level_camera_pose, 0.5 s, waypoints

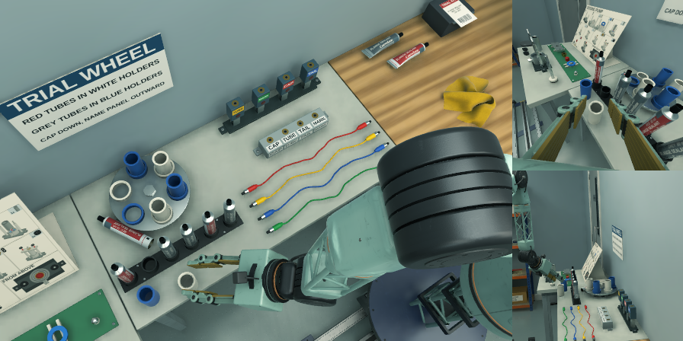R -108 1086 171, -77 63 11, 14 0 99, 57. Base. Camera 2099, 3 92 39, 100 -4 0
R473771293423563511514500599057 B500500500

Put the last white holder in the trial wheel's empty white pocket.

R468785293423563511514499599057
